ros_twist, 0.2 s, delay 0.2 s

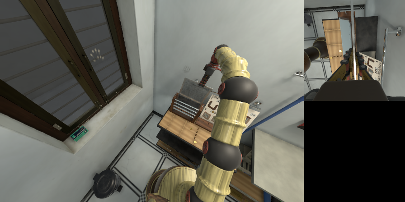R 795 -61 480, 1 6 -100, 93 -36 -1, 5. Base. Camera 58 208 1054, 62 14 -77, 22 -97 0

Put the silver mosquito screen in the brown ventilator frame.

twist: {linear: {x: 0.008, y: 0.016, z: -0.008}, angular: {x: -0.06, y: 0.05, z: 0.00}}
gripper: {position: 0.000}
cmd_vel: {linear: {x: 0.000, y: 0.000}, angular: {z: 0.00}}
